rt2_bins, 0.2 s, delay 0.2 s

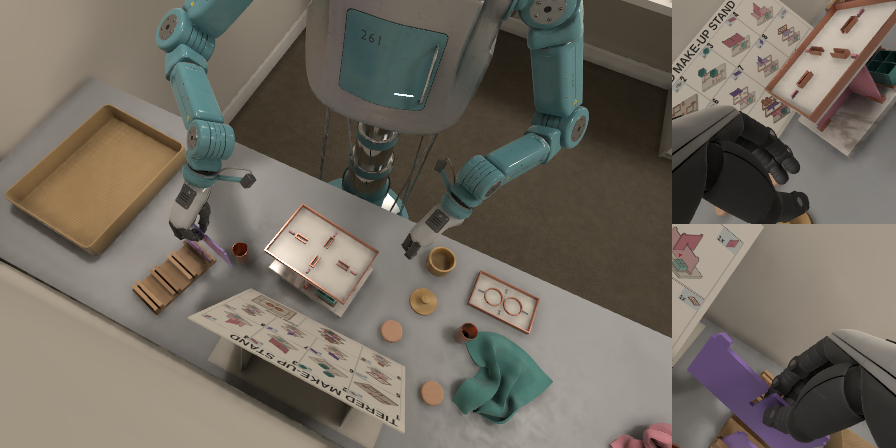R 521 -276 203, 0 0 -100, 94 -35 0, 0, tips 15 39 124, 24 54 125, 6 53 125. L 371 180 153, 0 0 -100, -88 47 0, 18, tips 15 -30 124, 23 -63 125, 6 -63 125. Base. Camera 798 73 1009, -43 -9 -90, -31 95 6

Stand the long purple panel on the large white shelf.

0 116 165 133 128 128 129 255 128 128 128 128 128 128 128 128 128 128 128 128 128 128 128 206 128 128 128 128 128 128 128 128 128 128 128 128
